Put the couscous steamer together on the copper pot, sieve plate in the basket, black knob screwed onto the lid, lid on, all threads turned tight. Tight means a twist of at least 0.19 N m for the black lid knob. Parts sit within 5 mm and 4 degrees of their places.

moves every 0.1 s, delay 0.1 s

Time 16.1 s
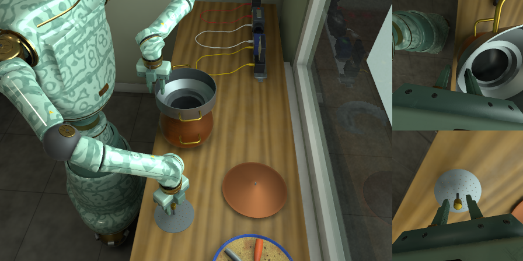C548 R481755392500600500568500574024e417665389 L463715489500600500598500481034e492646553

hold
hold
hold
R499493501 L499493501
R500485501 L499485501
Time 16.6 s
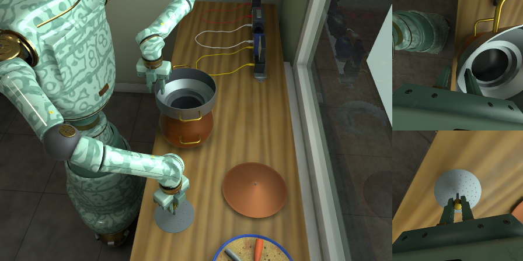C548 R481755392500600500567500574016e417665389 L463715489500600500598500481034e492646553

R500472502 L500474502e499484502
R500461505 L502465506e499479509
R500457511 L507465519
R501456517 L514472533
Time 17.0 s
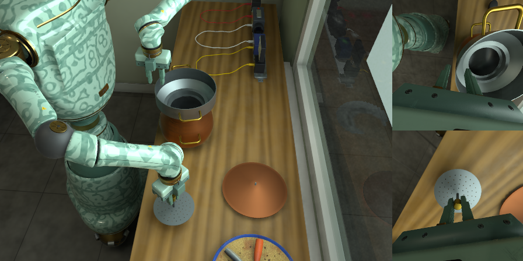C548 R481742394500600500567500574016e416658385 L464703491500600500598500480034e492639556

R502455522 L518482543
R503457524500500500500 L519492547
R503458524 L520498548
R502458525 L520502548
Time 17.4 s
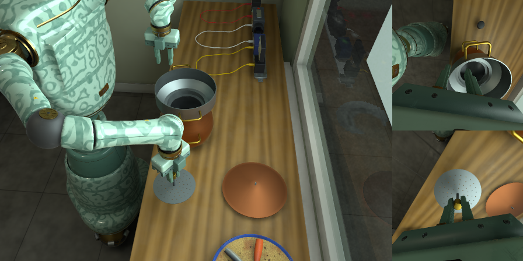C548 R482723403500600500567500574016e415647384 L472696510500600499598500481034e489635577

R502459526 L519504548
R502458527 L521505549
R502459527 L520507548
R503459526 L520509548502500500500
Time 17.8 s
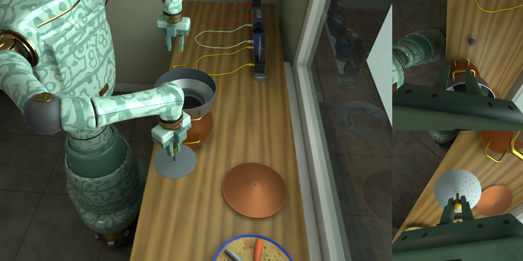C548 R483705414500600500567500574016e417637386 L481698530500600499598500481034e480639600

R503461528 L518509544
R503463531 L517508539501500500500
R503474537 L512506528
R504484543 L507504517
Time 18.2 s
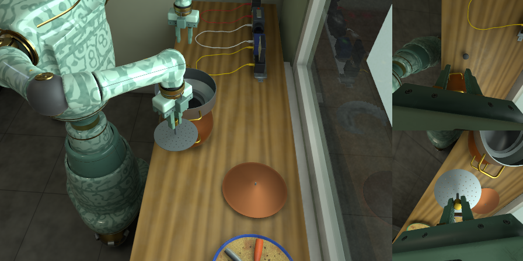C548 R484689427500600499567500574016e421628391 L488701548500600500598500481034e467644616

R505492546 L503502508
R505497547
R505499547501500499500
R505499547
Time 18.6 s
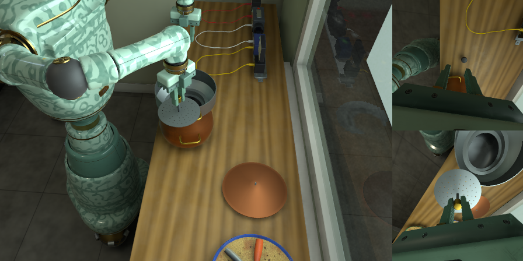C548 R486686448500600499567501574016e429625402 L489702551500600501598500480034e464645619

R504499547
R504500547
R505505548
R504511545
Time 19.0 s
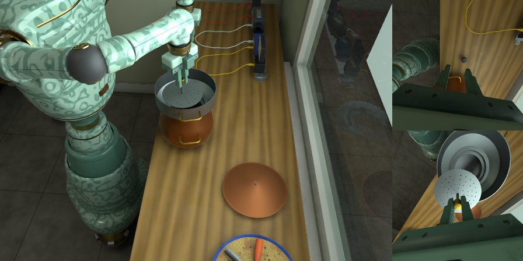C548 R488687469500600500567500574016e437625415 L489702551500600501598500480034e464645618

R503521537
R502532528
R502538515e508527511
R501539505e505529503
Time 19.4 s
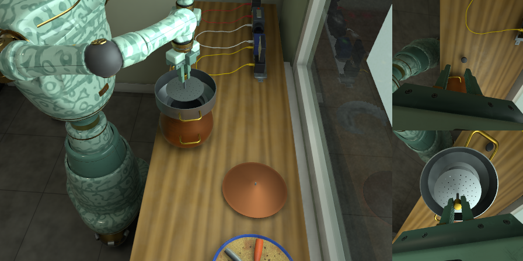C548 R489698484500600500567500574016e443631428 L489702551500600501598500480034e464645618

R500530500e502522499
R499518499e501511500
R499507499
hold
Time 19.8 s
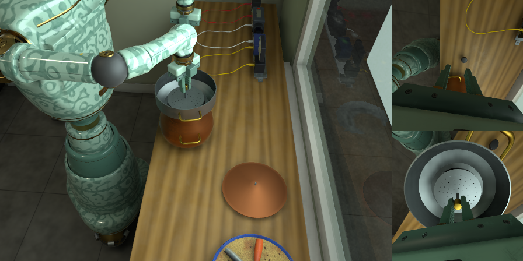C548 R489709484500600500567500574016e444641429 L489702551500600501598500481034e464645618

hold
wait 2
R500503500
R500507500500500501500
R499509500499500501500
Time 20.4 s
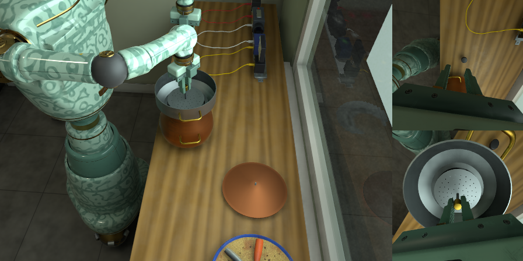C548 R489710484501600500567500574016e444641429 L489702551500600501598500480034e464645618

R499510499
R499510500
R499510500
R500509500
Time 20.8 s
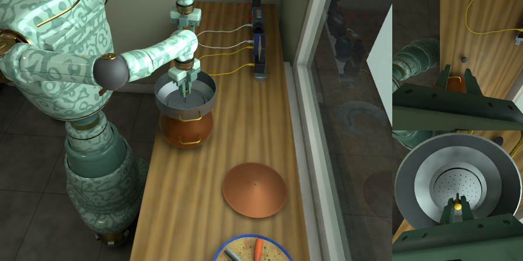C548 R489715484500600499567501574016e444644430 L489702551500600501598500480034e464645618

R500507500
R499506500
R499505500
R500503500
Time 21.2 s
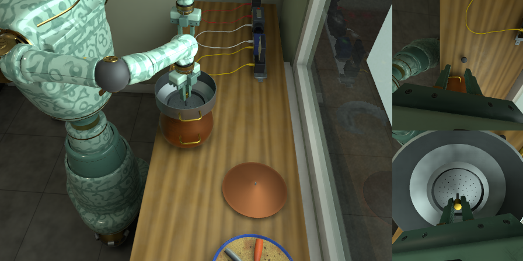C548 R489719484500600499567501574016e445646431 L489702551500600501598500480034e464645618

hold
hold
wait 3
R499500499
hold
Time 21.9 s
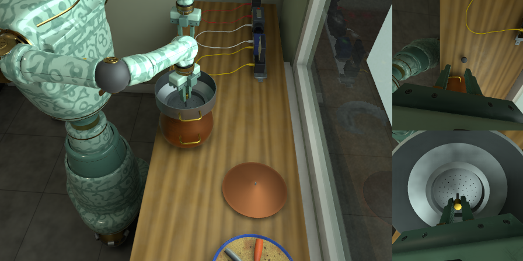C548 R489720484500600499567501574016e445647431 L489702551500600501598500480034e464645618

hold
hold
R500500500500500500539
hold
hold
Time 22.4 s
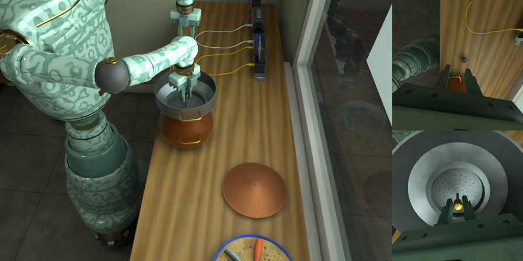C548 R489720484500600499567501574038e444647431 L489702551500600501598500480034e464645618

R499500500
hold
hold
hold
R500493500 L501505499500500500534
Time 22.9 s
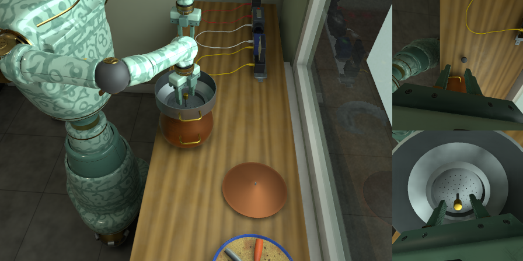C548 R489720484500600499567501574055e444647431 L489702551500600501598500480034e464645618

R500485500 L502512498
R499472500 L505522495
R499461500 L508531493
R500456500 L510539492500499500500
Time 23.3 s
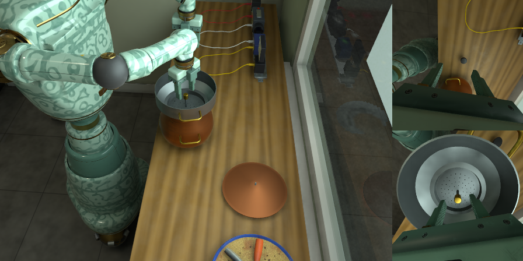C548 R489711484500600499567500574055e444643430 L491710550500600501598501480068e465646617

R499458501 L511544491
R499468501 L511546490
R500481500500500500500 L510545489499499499500
R500491499 L509545488
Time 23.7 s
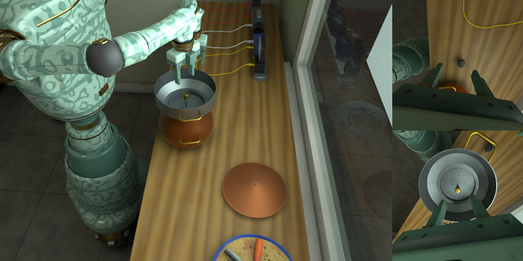C548 R489695484500600499567500574055e443632430 L496729546499600501598501482068e471652611

L508544487500499499500
L506540485
L504534485e511515479
L502523488499499499500
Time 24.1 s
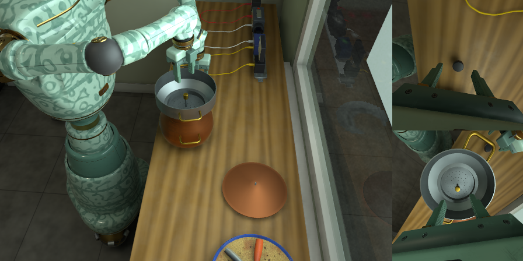C548 R489694484500600499567500574055e443631430 L499748540499600501599501483068e477661602

L500514492
L499506497
hold
hold
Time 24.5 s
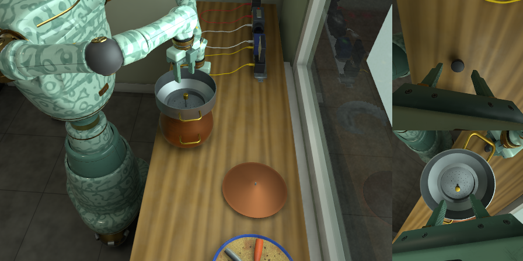C548 R489694484500600499567500574055e443631430 L499754537500600501599500484068e479664597

hold
L500505500
L500511500
L499516500
L499518500
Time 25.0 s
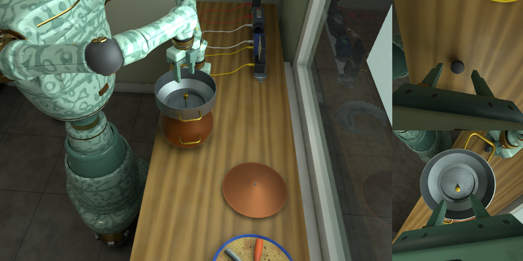C548 R489694484500600499567500574055e443631430 L499756538500600501599500484068e479666597

L499516500
L500511500500500500500
L500505500
L500501500
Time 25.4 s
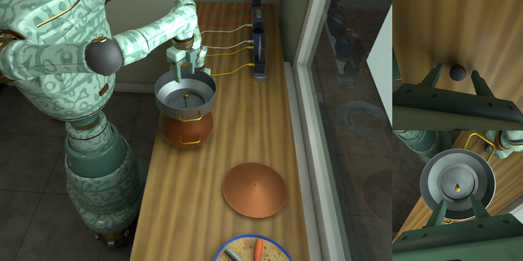C548 R489694484500600499567500574055e443631430 L499763538500600501599500484068e479669595

hold
L499499500500500500460
L500500500500500500460
L500500500500500500460
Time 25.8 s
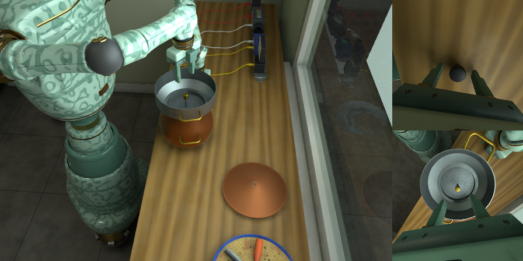C548 R489694484500600499567500574055e443631430 L499763538500600501599500484053e479669595

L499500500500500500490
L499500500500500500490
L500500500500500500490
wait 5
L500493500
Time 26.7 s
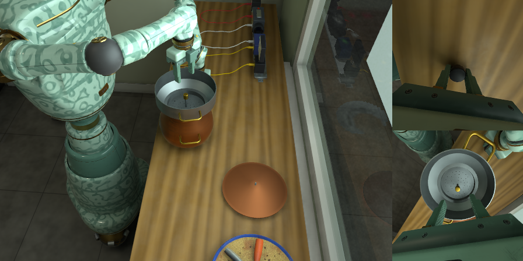C548 R489694484500600499567500574055e443631430 L499763538500600501599501484033e479669595

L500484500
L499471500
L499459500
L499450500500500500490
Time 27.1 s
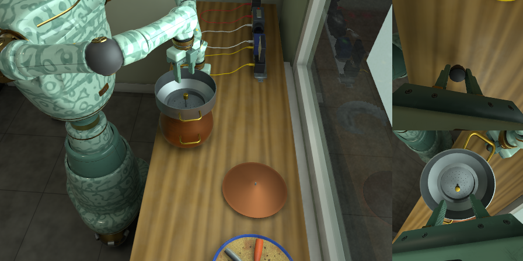C548 R489694484500600499567500574055e443631430 L499754538500600500599500484035e479666597

L499448500500500500490
L502446500500498501490
L505447501501494501500
L507455501501482501500e501477502
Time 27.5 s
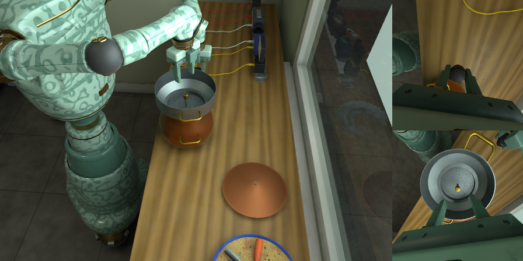C548 R489694484500600499567500574055e443631430 L500731538500600500599500486033e478656602

L510463501500468500500
L512470501500462500500
L513476502500462500500
L513479502500462500500
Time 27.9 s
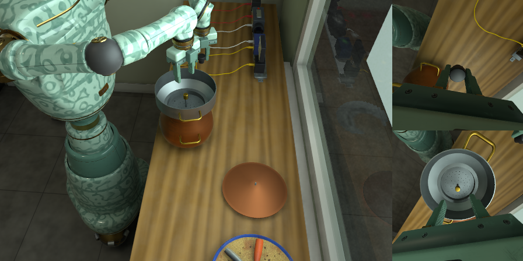C548 R489694484500600499567500574055e443631430 L505716538500600501594500533033e478648603

L513480501499462500500
L514482501499462500500
L515483502500461500500
L517484502500461500500
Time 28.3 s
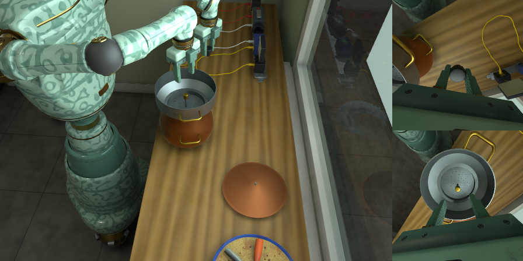C548 R489694484500600499567500574055e443631430 L511707539499600500560500580033e478643603

L518484502500462500500
L518484503500463500500e503486494
L519484503500463500500
L520483502500464499500
